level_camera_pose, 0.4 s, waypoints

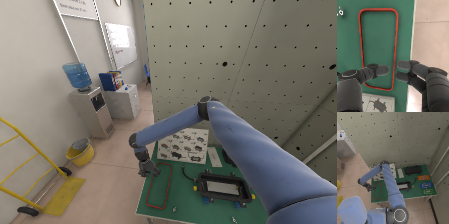R -126 850 410, 15 99 -3, -97 15 19, 16, tips 0 -20 158, 15 18 160, -15 18 160. Base. Camera 923, 0 57 82, 100 0 0
R468713352515599497403515519016t500500500i500500500m500500500 B500500500

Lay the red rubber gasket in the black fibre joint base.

R469716352515599497403515519016
